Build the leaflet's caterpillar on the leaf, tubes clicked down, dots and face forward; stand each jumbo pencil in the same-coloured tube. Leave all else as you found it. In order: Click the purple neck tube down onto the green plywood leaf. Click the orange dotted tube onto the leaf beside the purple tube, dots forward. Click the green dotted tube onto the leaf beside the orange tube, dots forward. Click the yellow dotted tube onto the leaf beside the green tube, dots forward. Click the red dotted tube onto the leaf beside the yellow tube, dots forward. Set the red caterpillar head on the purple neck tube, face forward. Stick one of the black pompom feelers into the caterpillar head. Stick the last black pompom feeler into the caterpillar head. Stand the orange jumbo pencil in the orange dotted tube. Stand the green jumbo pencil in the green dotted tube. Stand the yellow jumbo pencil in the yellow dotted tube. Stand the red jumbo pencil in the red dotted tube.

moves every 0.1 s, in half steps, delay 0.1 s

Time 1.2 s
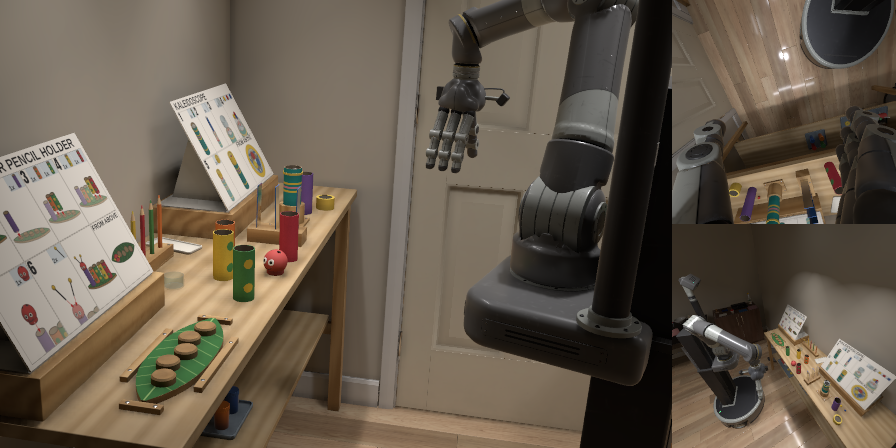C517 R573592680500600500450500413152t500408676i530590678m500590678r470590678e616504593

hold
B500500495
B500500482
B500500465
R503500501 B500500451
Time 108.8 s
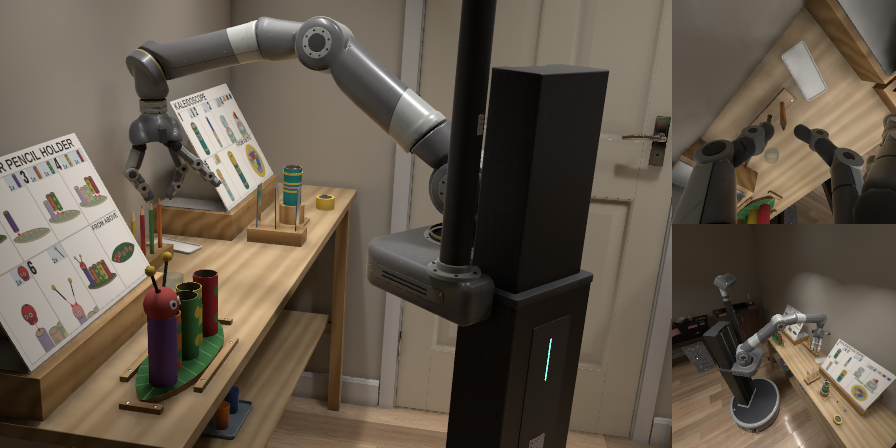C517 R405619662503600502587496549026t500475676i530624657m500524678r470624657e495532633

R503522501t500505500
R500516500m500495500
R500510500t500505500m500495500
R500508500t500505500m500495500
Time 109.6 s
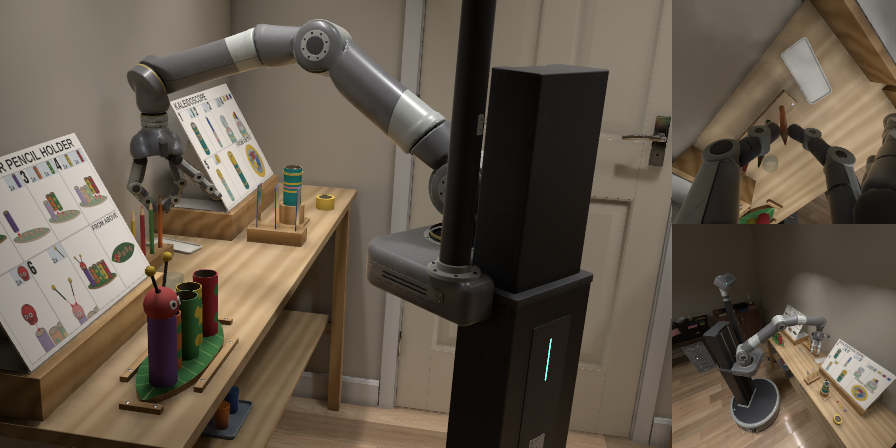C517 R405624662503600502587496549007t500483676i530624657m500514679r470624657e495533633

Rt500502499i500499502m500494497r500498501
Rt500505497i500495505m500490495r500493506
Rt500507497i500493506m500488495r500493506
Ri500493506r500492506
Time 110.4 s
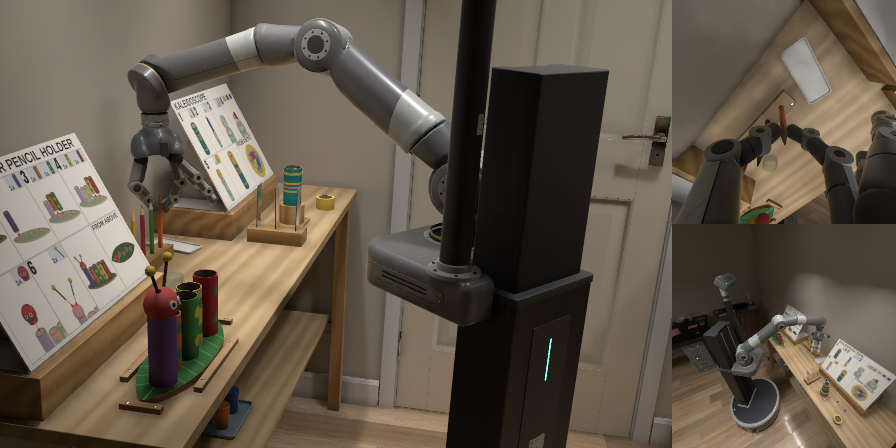C517 R405624662503600502587496549005t500484675i530613667m500512678r470612667e495532633

Ri500492505r500492505
Rr500492505
R500494500i500494503r500492504
R500488500
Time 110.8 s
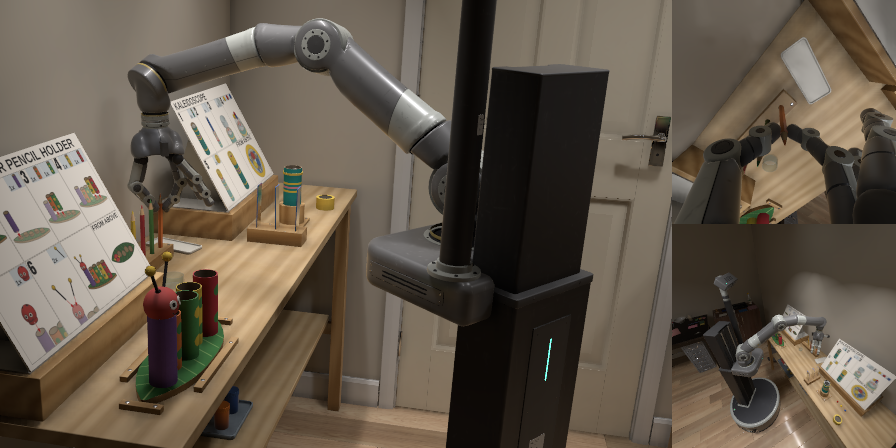C517 R405624662503600502587496549005t500484675i530604672m500512678r470602673e495532633

R500476500t500507497i500496502r500495502
R500464500i500495502r500496502
R504448494
R509430482499498498500
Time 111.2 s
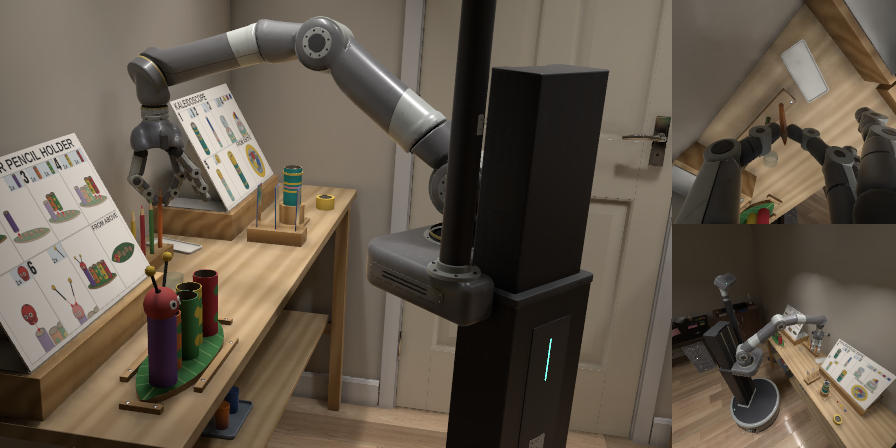C517 R405617662503600502587496549005t500484675i530598675m500512678r470596676e496530632

R518422460498494496500i500497501
R529428432496492497500
R538438410496492497500
R540448400496492496500e544448467
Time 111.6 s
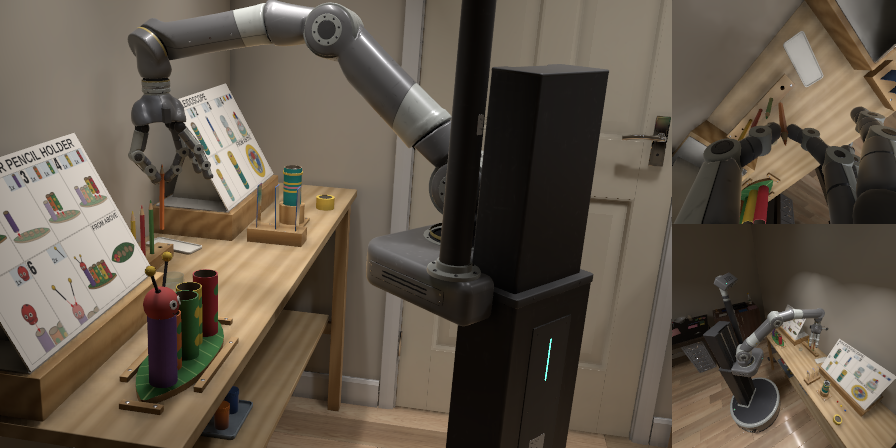C517 R410601651504600500585496553005t500485675i530595676m500512678r470594677e504519625

R537460395494490496500
R535470391493488495500
R535472387493488495500
R531474387495490494500
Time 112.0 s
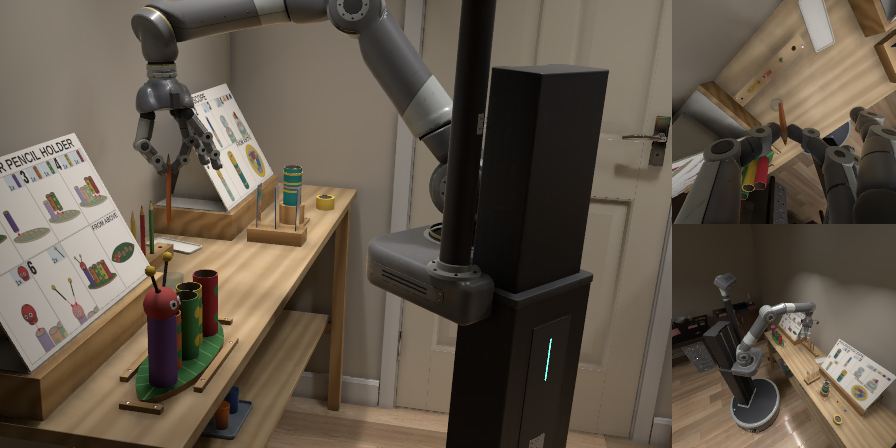C517 R418593627507600497580497560005t500485675i530595676m500512678r470594677e512510617

R528478386495488494500
R525482385493488495500
R524484386493488495500
R521486385496488496500
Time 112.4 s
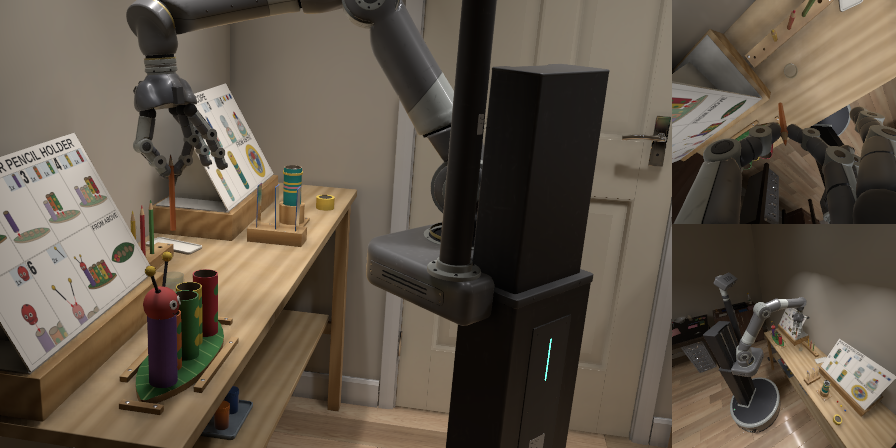C517 R425588602510599494575496566005t500485675i530595676m500512678r470594677e516506609

R517488382496488496500
R515490381493490495500
R511494383493490495500
R508498385496490496500
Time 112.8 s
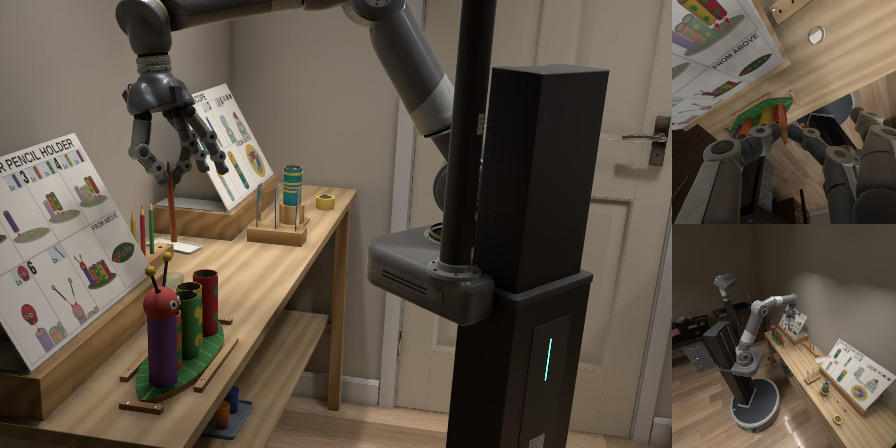C517 R429586576514599491569496573005t500485675i530595676m500512678r470594677e514507602

R506502381496490496500e471520472
R503506380496490496500
R501518390496492497500
R500530402496494497500
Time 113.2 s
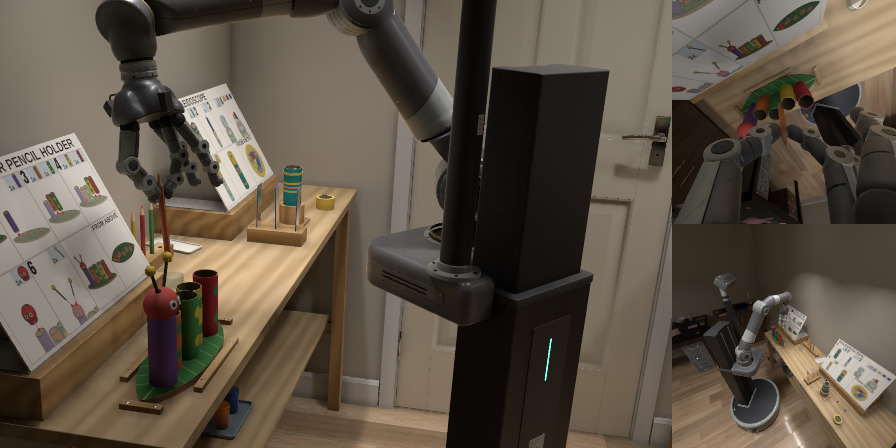C517 R430587549519598490563496578005t500485675i530595676m500512678r470594677e507512594

R501538426495494498500
R503544456
R505534479
R504516494
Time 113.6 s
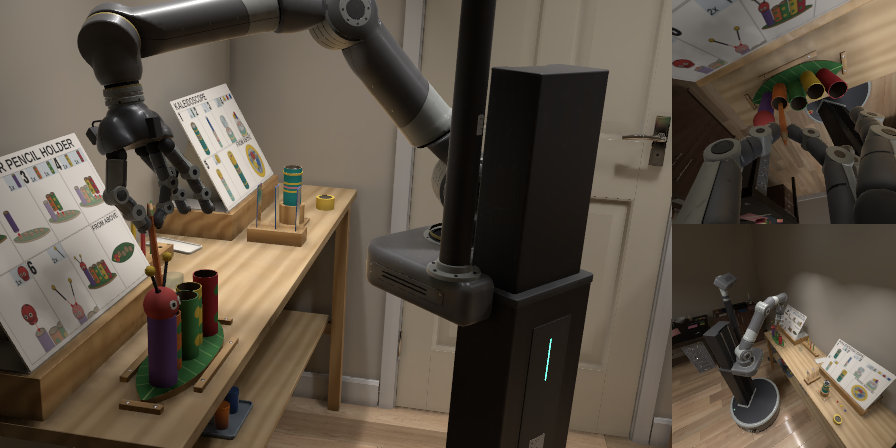C517 R431595535521597489560496580005t500485675i530595676m500512678r470594677e502516590

hold
hold
hold
R500508500501498497500
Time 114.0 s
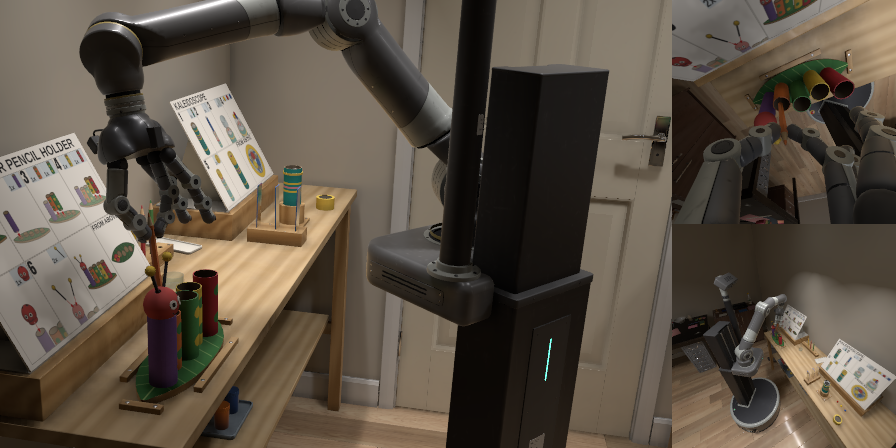C517 R431596535520597489560497580005t500485675i530595676m500512678r470594677e503516590

R501518497501498493500
R501528497502500495500
R503534496
R506544495
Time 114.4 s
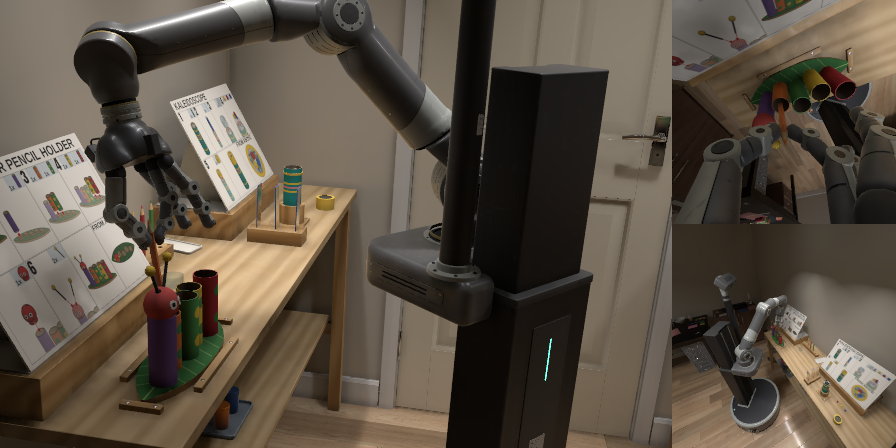C517 R431601534523597490559494580005t500485675i530595676m500512678r470594677e500518589

R508554494
R507558496
R507552496
R504540496e489510505
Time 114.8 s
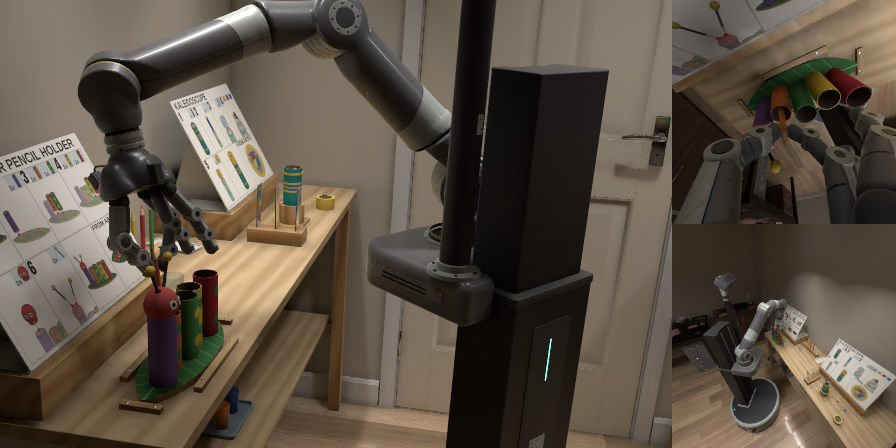C517 R433613533523597490559494580005t500485675i530595676m500512678r470594677e498520589

R503528496
hold
R503502501
hold
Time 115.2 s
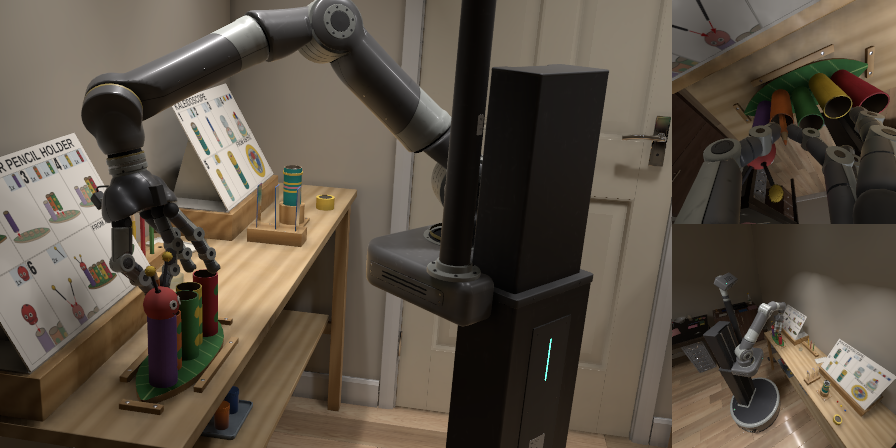C517 R433618532523597490559494580005t500485675i530595676m500512678r470594677e497521589

hold
R500500500t500505498m500492497
Rt500502499m500497499
Rt500499500m500501500
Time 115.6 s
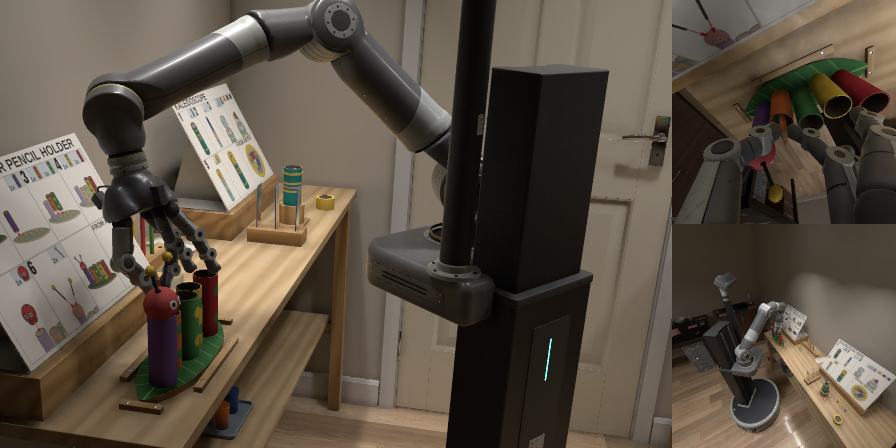C517 R433618532523597490559494580005t500484675i530595676m500513678r470594677e497521590

Rt500498500m500502500
R498494501t500496500m500503500
R496484502t500495500m500504500
R493468504t500494500i500514493m500506500r500515492
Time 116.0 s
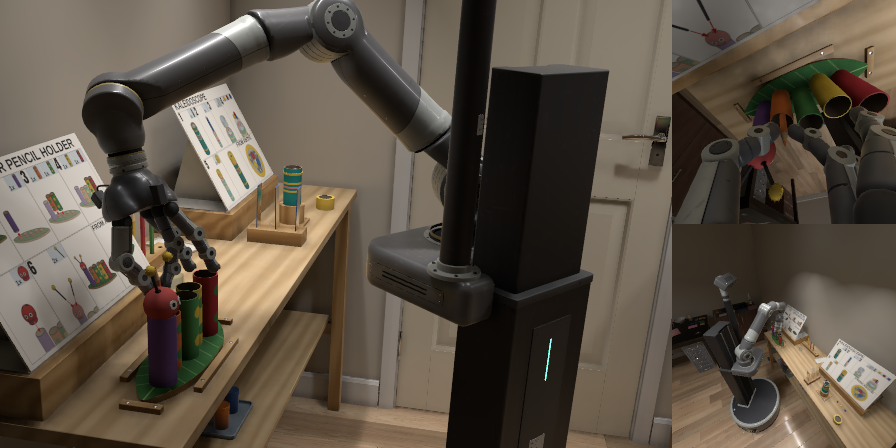C517 R433617532523597490559494580012t500481675i530595676m500516678r470594677e497521589

R489454505i500517491r500520489
R489454505i500521488m500504500r500524485
R493464504i500517488r500516489
R496482502i500513490r500511491
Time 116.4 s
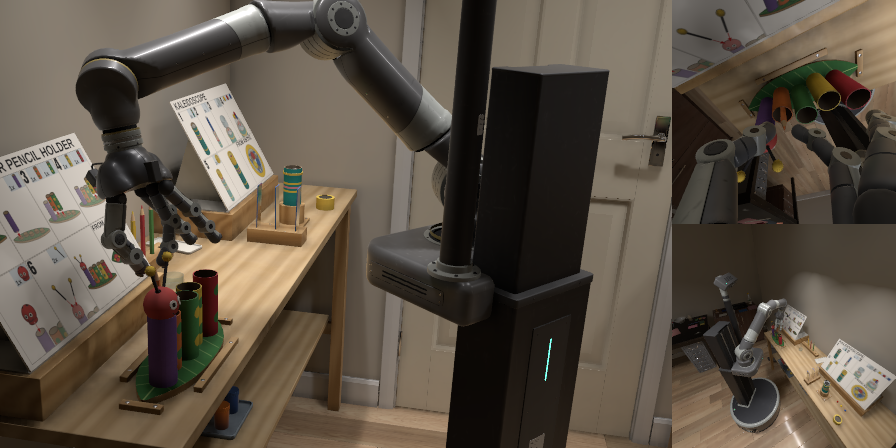C517 R431607533523597490559494580021t500477675i530616664m500521678r470618663e498520589

R498494501i500508493r500506495
Ri500505496
Rr500502498
R500500504t500498501m500502500
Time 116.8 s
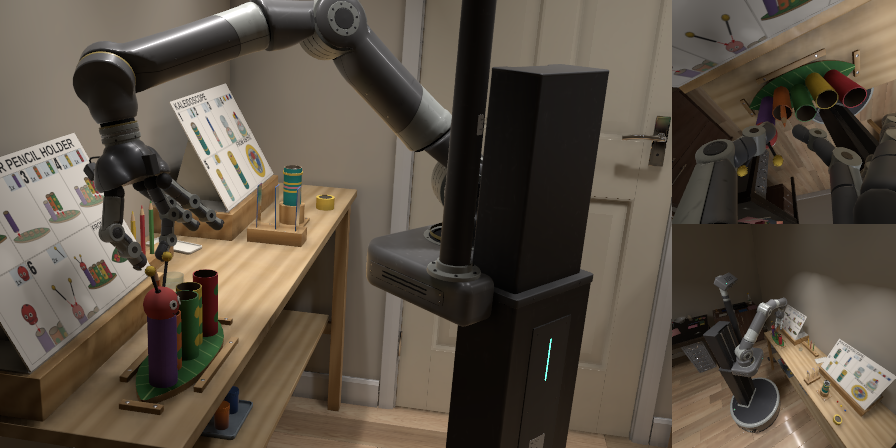C517 R430607534523597490559494580022t500477675i530625657m500521678r470624658e498520589

R495498529500502500500r500501499
R486492558501504502500
R480488586502506504500
R477486603503508505500t500499500
